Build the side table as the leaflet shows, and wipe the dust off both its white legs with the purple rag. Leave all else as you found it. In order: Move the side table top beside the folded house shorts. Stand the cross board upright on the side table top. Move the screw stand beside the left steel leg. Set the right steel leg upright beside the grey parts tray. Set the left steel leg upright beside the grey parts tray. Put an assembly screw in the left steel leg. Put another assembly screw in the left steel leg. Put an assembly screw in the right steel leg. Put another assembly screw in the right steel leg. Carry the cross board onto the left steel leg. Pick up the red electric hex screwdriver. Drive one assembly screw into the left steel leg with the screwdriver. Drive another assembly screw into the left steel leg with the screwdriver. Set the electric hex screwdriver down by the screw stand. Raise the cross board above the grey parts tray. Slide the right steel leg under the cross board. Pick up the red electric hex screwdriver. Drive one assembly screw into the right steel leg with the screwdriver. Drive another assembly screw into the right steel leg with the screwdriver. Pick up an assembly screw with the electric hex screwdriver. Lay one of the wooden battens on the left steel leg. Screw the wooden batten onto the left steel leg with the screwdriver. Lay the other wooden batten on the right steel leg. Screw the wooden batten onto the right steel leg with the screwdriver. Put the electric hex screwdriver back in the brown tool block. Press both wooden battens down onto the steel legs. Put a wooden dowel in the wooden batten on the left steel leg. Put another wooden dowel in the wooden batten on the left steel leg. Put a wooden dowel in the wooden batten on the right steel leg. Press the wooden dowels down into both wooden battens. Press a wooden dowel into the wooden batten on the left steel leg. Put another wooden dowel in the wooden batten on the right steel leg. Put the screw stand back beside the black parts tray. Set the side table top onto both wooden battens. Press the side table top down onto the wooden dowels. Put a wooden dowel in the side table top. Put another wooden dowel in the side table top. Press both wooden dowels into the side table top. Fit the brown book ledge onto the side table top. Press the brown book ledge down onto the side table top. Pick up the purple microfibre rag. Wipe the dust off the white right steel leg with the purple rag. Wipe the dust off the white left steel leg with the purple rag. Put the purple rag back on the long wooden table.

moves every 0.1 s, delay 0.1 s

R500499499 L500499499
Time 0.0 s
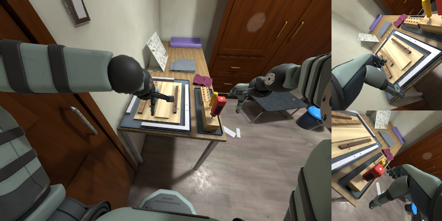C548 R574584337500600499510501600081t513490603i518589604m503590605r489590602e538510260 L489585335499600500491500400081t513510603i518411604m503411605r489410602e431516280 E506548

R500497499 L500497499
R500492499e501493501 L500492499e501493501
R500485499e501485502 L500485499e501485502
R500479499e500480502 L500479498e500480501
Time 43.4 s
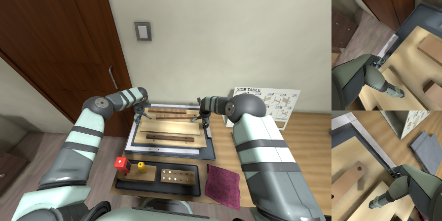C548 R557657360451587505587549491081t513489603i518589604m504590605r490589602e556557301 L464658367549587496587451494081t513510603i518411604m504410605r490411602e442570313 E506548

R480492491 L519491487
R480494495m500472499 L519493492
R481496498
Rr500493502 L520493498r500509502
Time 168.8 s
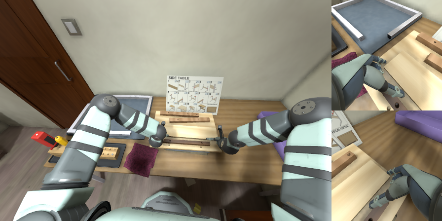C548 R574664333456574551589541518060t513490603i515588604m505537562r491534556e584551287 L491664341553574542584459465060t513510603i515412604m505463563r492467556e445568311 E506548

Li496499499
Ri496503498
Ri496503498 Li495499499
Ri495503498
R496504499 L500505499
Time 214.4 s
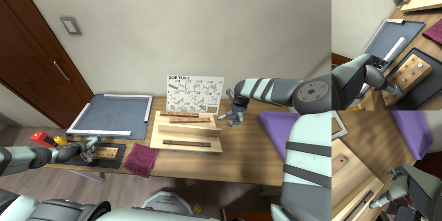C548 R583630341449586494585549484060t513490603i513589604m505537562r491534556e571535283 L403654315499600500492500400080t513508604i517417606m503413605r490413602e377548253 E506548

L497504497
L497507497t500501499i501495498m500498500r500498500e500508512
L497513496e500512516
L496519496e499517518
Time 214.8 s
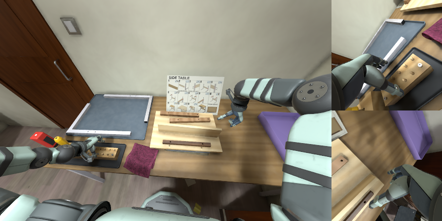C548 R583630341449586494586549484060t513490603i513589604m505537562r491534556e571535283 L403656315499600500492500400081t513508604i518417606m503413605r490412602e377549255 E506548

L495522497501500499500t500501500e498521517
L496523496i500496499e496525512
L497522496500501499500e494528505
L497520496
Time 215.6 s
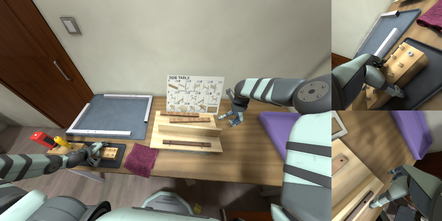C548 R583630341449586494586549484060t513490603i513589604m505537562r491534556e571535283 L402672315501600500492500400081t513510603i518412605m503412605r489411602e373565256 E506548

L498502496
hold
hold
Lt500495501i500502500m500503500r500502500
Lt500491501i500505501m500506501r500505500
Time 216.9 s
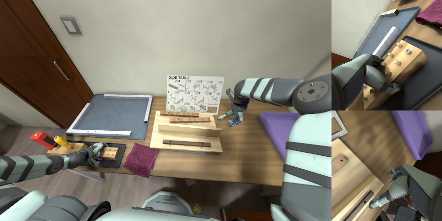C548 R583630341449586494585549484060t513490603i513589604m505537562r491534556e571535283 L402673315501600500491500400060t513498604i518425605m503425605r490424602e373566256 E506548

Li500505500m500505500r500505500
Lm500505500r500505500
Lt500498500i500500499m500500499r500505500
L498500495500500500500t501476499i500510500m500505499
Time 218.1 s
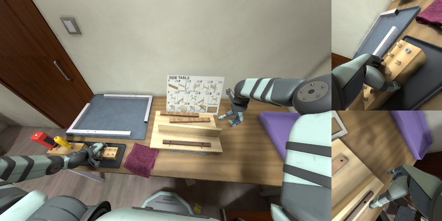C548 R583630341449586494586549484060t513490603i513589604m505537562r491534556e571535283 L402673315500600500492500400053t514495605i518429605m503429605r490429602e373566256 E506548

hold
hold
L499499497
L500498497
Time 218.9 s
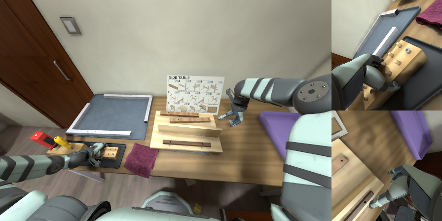C548 R583630341449586494586549484060t513490603i513589604m505537562r491534556e571535283 L402673315500600500492500400053t514495605i518429605m503429605r490429602e373566256 E506548

L499495496
L499489496
L498477499
L498467503
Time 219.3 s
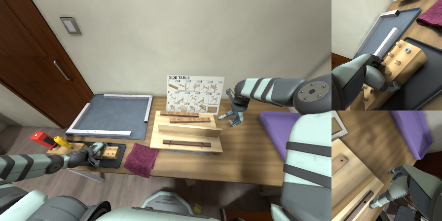C548 R583630341449586494586549484060t513490603i513589604m505537562r491534556e572535283 L402670315500600500492500400053t514495605i518429605m503429605r490429602e375560258 E506548

L496468515
L494475527
L492483537t502447479
L489489543
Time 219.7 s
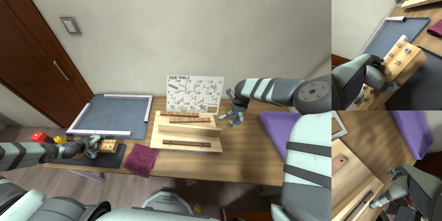C548 R583630341449586494585549484060t513490603i513589604m505537562r491534556e571535283 L401658325500600500491500400053t514495605i518429605m503429605r490429602e378552261 E506548

L488494546e513511536
L490497548e519510543
L491497548501499500500e527507550
L493497547e532507552
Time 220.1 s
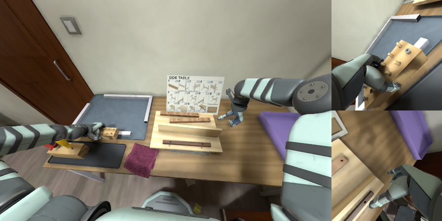C548 R583630341450586494586549484060t513490603i513589604m505537562r491534556e571535283 L398657343501600499492499400053t513495604i518429605m503429605r490429602e380557268 E506548

L495500546e535513552
L496505543e537521551
L497511539e537529546
L498515533
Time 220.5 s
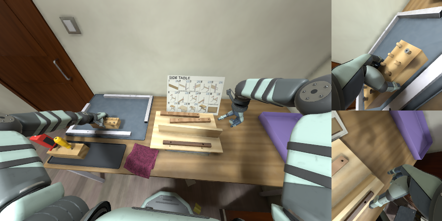C549 R584630340449586494585549484060t513490603i513589604m505537562r491534556e572535281 L396660366501600500493500400053t513495604i518429605m503429605r490429602e392565286 E506548

L499512521
L499505511501501501500
L498500503
L498497499501500501500
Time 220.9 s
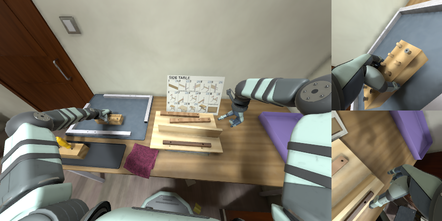C549 R584630340449586494586549484060t513490603i513589604m505537562r491534556e572534281 L396665374501600500492500400053t513495604i518429605m503429605r490429602e397571291 E506548

hold
hold
L498498497
hold
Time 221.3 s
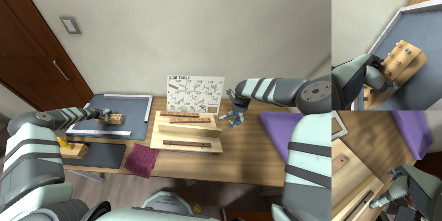C549 R584630340449586494585549484060t513490603i513589604m505537562r491534556e572534281 L396665375501600500492501400053t513495604i518429605m503429605r490429602e397571291 E506548

hold
L498507498
L498515497
L499515497
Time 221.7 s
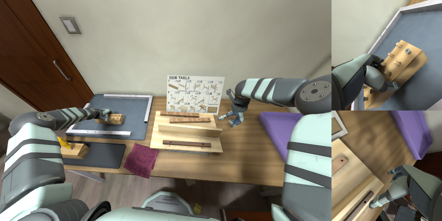C549 R584630340449586494586549484060t513490603i513589604m505537562r491534556e572535282 L396668375501600500492500400053t513495604i518429605m503429605r490429602e398574292 E506548

L499509498
L499506497
L499506496
L499503497
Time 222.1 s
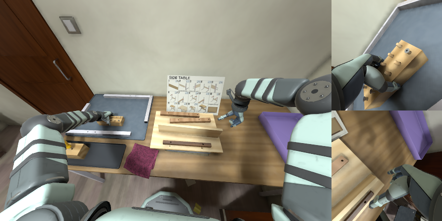C549 R584630340449586494586549484060t513490603i513589604m505537562r491534556e572534281 L396672375501600500492500400053t513495604i518429605m503429605r490429602e399577292 E506548

hold
hold
hold
L498500497t502457489i499525495m500514497r500507499
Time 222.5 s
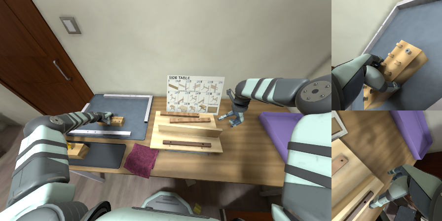C549 R584630340449586494585549484060t513490603i513589604m505537562r491534556e572534281 L396674375501600501492501400053t513495604i518429605m503429605r490429602e399578293 E506548

Lt500485499i500509499m500505499r500502500
Lt500501500i500499500m500499500r500499500
hold
Li500499500m500499500r500499500
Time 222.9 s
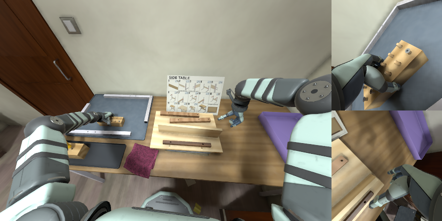C549 R583630340449586494585549484060t513490603i513589604m505537562r491534556e572535282 L395674375501600501492501400057t513498604i518428605m503428605r490428602e399579293 E506548

Lt500499500m500499500r500499500
Lt500502499i500497500m500497500r500497500
Lt500504499i500494500m500493500r500494500
Lt500507500i500491500m500491500r500491500
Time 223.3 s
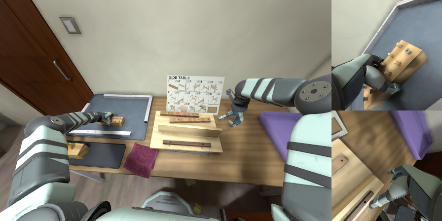C549 R583630340449586494586549484060t513490603i513589604m505537562r491534556e572535282 L395674375501600501492501400059t513498604i518426605m503426605r490426602e399579293 E506548

Li500490500m500490500r500490500
Lt500506501i500492500m500490500r500491500
Li500495499r500493500
L499499497m500498500r500497500
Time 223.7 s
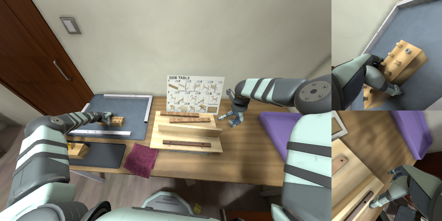C548 R583630340449586494586549484060t513490603i513589604m505537562r491534556e572535282 L395674375501600501492501400081t513507604i518413605m503413606r489414602e399579293 E506548

Li499500500m500501500
Li500499500m500502500r500502500
Li500499500m500502500
Lt500499500
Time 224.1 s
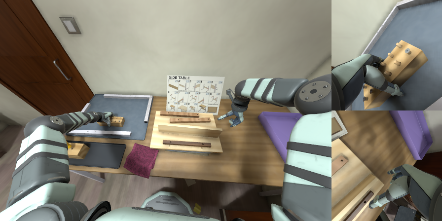C548 R583630340449586494586549484060t513490603i513589604m505537562r491534556e572535282 L395674375501600501492501400081t513508604i518414605m503413606r489413602e399578293 E506548

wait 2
L498496498
L498491498
L498481497
L498472496
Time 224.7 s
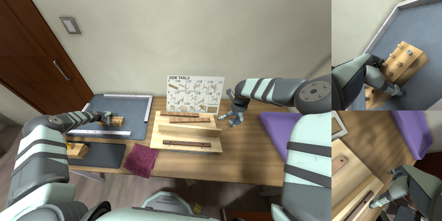C549 R583630340449586494586549484060t513490603i513589604m505537562r491534556e572535282 L396671375501600500492500400080t513506604i518414605m503414605r489414602e398575292 E506548

L499464496
L498462494
L497462490
L496464485
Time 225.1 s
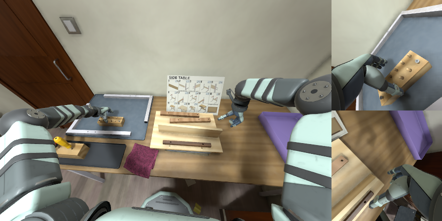C549 R583630340449586494585549484060t513490603i513589604m505537562r491534556e572535282 L396656374501600501492501400080t513507604i518414605m503414605r489414602e394562288 E506548

L495468482
L495472482499500501500e503483496
L496481487
L496489492
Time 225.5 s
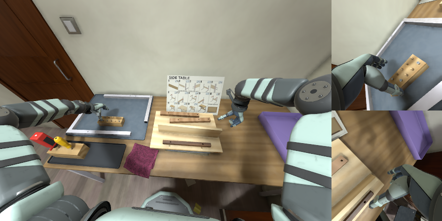C548 R583630340449586494585549484060t513490603i513589604m505537562r491534556e572535282 L395642368500600501492501400080t513507604i518414605m503414605r489414602e389553280 E506548

hold
hold
L497500498
hold
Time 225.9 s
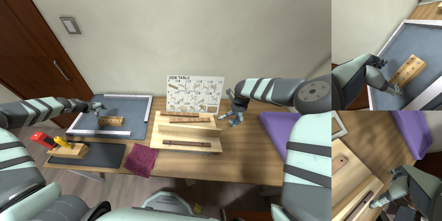C548 R583630340449586494586549484060t513490603i513589604m505537562r491534556e571535282 L394641367500600500492500400080t513507604i518414605m503414605r489414602e389552279 E506548

R499500496500501500500
R499500496
hold
hold
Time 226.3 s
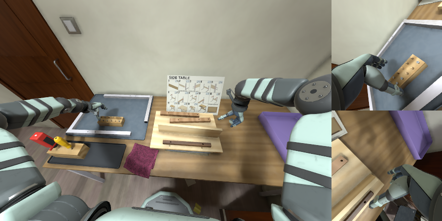C548 R583630340449586494585549483060t513490603i513589604m505537562r491534556e572535282 L395641367500600500492500400080t513507604i518414605m503414605r489414602e389552279 E506548

hold
hold
L495499497
hold
hold
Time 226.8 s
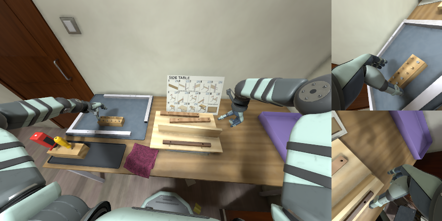C548 R583630340449586494585549483060t513490603i513589604m505537562r491534556e572535282 L394641367500600500492500400080t513507604i518414605m503414605r489414602e389552279 E506548

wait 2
Rm500500504r500500501
Ri502501500m499504519r500499511
Ri504501500m498524537r499508532
Rm498544536r498538544
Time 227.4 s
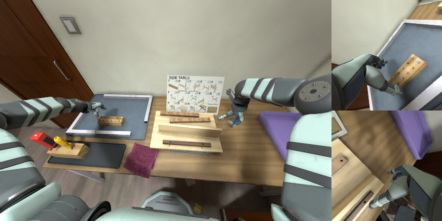C548 R583630340449586494585549483061t513490603i514589604m505538575r492532563e572535282 L394641367500600500492500400080t513507604i518414605m503414605r489414602e389552279 E506548

Ri503500500m499544521r498552533
Rm500531506r499545513
Rm500515500r500524500
Rr500510499
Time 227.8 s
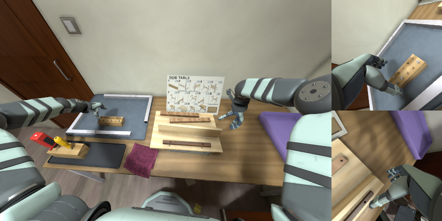C548 R583630340449586494585549483081t513490603i518589604m503583605r489580604e572535282 L394641367500600500492500400080t513507604i518414605m503414605r489414602e389552279 E506548

L497499497t500497501m500501500r500501500
L500497495t500493500i500504500m500505500r500504500
L504493492501500500500t500490500i500507500m500508500r500508500
L513485484501501500500t500489500i500509500m500510500r500510500
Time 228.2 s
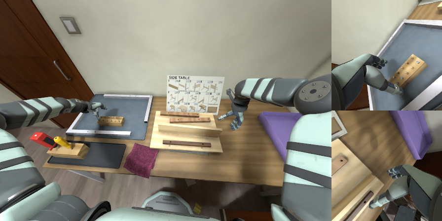C548 R583630340449586494586549483081t513490603i518589604m503589605r489590602e572535282 L395640366500600500492500400076t513504605i518415606m503415605r490415602e389551278 E506548

L522477477502501500500t499489500i500506499m500510500r500510500
L528471473503501500500t499494500i500506499m500511500r500510500
L530469470502501500500t500495500i500508500m500505500r500509500
L530469469502502500500t500496500i500509500m500505500r500504500
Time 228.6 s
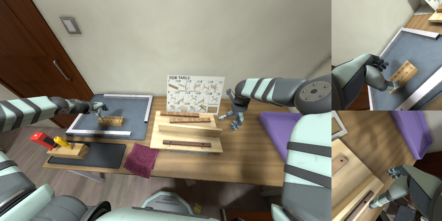C549 R584630340449586494585549483081t513490603i518589604m503589605r489590602e572535282 L405632359500600503490503401051t512491605i517426606m503428606r490428602e387544269 E506548

L529470469501503500500i500504500m500504500r500503500
L528472469499506500500t500501500i500499500m500501500
L527474468498509500500t501491499i500505499m500503499
L515487460493507500500t500499500i500502500m500501500e529466502
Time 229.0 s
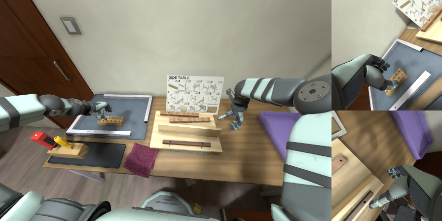C548 R583630341449586494585549483081t513490603i518589604m503589605r489590602e571535283 L422617345501600504483504402043t513488605i517432606m503433606r490433603e386534257 E506548

L511506461491512504500t500493499i500504499m500503499e503502511
L513496469495514500500t500503500i500499500m500500501e463562509
L500469478501508498500t500503500m500499500e464568504
L491459484505504499500m500499500e489529505
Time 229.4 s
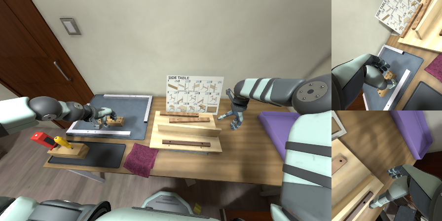C548 R582630341449586494585549483081t513490603i518589604m503589605r489590602e570535284 L430614331500600496466496406036t513484604i517435605m503435605r490433603e373555252 E506548

L494471484504505500500e503497508
L498486482500505501500e506484509
L498491484499504501500e506480509
L496494488500502500500
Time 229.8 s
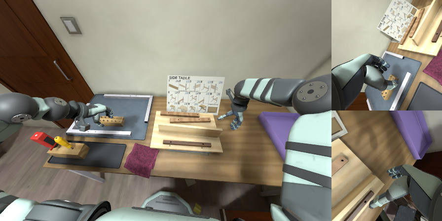C548 R584630340450586494586549483081t513490603i518589604m503589605r489590602e572535283 L431604326500600500459500409040t513487604i517434605m503434605r490433603e373563250 E506548

hold
hold
hold
R497501499
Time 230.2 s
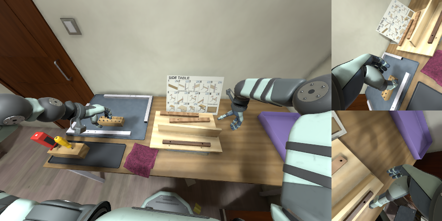C548 R583630341449586494585549483081t513490603i518589604m503589605r489590602e571535284 L430603324500600500457500410040t513487604i517434605m503434605r490433603e371565250 E506548

B502502502
B505507509
L494499497 B510514518
B515522526
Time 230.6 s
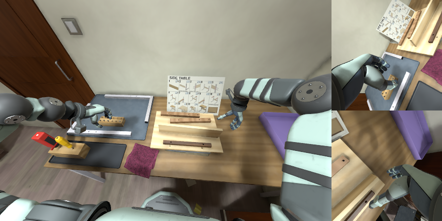C548 R582630341449586494585549483081t513490603i518589604m503589605r489590602e567535286 L430602325499600500457500410040t513487604i517434605m503434605r490433603e369565251 E506548

B519529534
B523535543
B527541549
R498500497 B530546555
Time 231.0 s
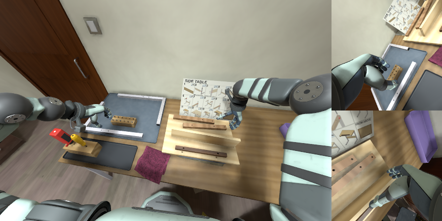C548 R582630342449586494586549483081t513490603i518589604m503589605r489590602e566535288 L429603325500600500457500410040t513487604i517434605m503434605r490433603e368565250 E506548

L494499496 B532550560
B534553565
B534556569
B535559570
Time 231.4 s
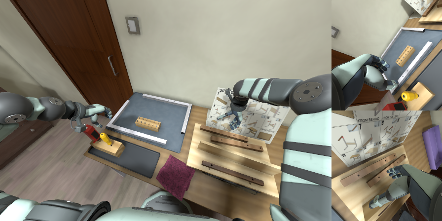C548 R586629344450587495586549484081t513490603i518589604m503589605r489590602e571538295 L433603327501600501458501409040t513487604i517434605m503434605r490433603e374561255 E506548

R512509506 L512500507 B537559570
R509505505 L511501506e504485501 B538558569
R501499501 L504500501500501500500e503489499 B537557568
Le502494499 B535556567
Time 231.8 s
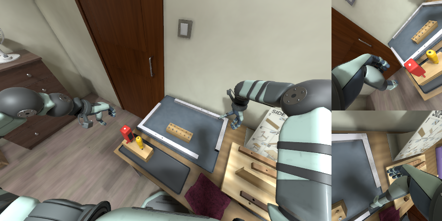C548 R588632346449586494585549482081t513490603i518589604m503589605r489590602e570540295 L435603329499600500458499409040t513487604i517434605m503434605r490433603e375555255 E506548

L496499495 B532553564
B530549559
B528544553
B526538547
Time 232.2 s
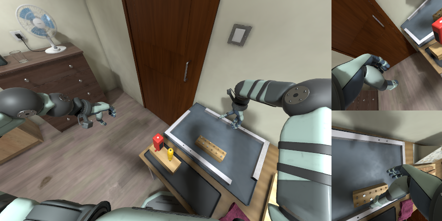C548 R589630346450586494586549483081t513490603i518589604m503589605r489590602e574540294 L436603329500600500457500410040t513487604i517434605m503434605r490433603e378554256 E506548

B522532540
B518526532
B513519523
B508512515
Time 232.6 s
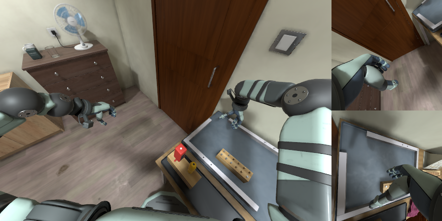C548 R589630345449586494585549483081t513490603i518589604m503589605r489590603e577540291 L436603329500600500457500410040t513487604i517434605m503434605r490433603e381554256 E506548

B503506507
hold
hold
hold
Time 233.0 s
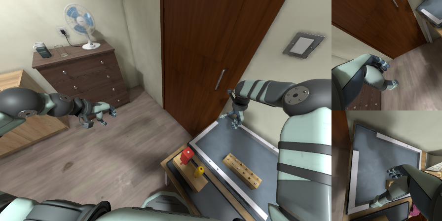C548 R589630346449586494585549483081t513490603i518589604m503589605r489590603e577540292 L436603329500600500457500410040t513487604i517434605m503434605r490433603e380554257 E506548

hold
hold
hold
hold
